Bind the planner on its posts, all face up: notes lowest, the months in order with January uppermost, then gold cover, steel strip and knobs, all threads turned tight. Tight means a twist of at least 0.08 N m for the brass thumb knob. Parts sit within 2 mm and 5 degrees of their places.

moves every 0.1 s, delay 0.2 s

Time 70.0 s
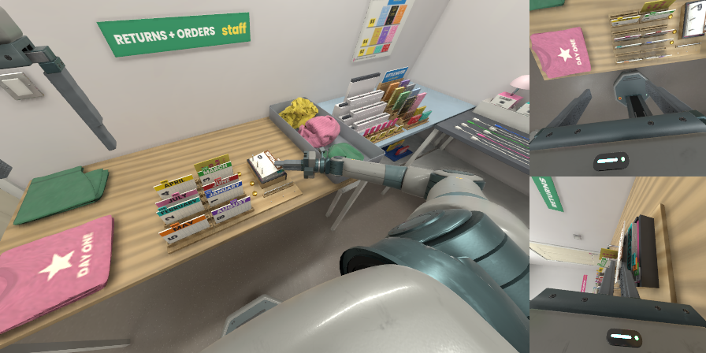C548 R511644394404518519519598503012e627597323 L418550303500600500588500547128e358504247

R514485469507494498504
R505478477511490497500
R497473484515486496504
R492470488517483495500
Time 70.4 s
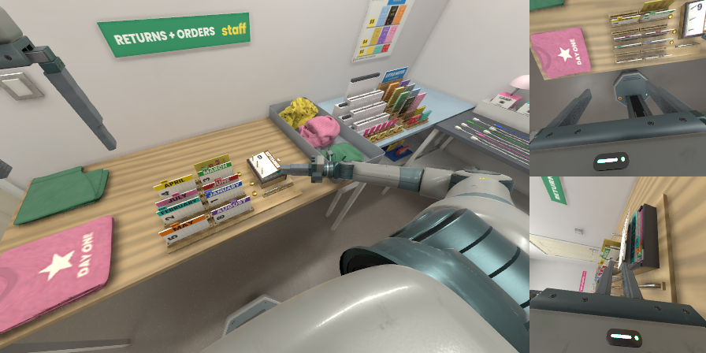C548 R517641384403519516520597510019e635589318 L418550303500600500588500547128e358504247

R491469490519482494500
R488472487519482494500
R485476483519483494500
R480482478519483494500
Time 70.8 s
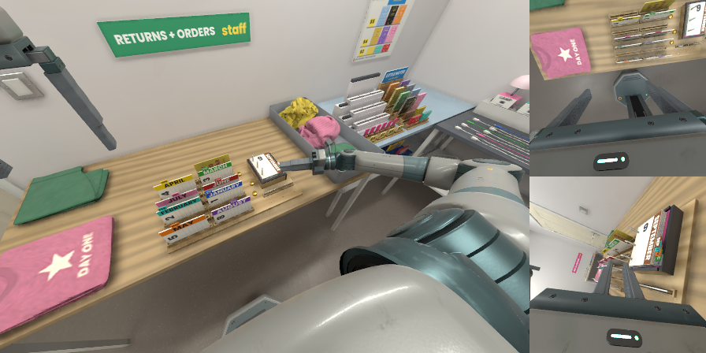C548 R515632381402522503522593530023e635585321 L418550303500600500588500547128e358504247

R476487474519483495503
R473490471519483495500
R472492470518483495500
R472492470519483494500
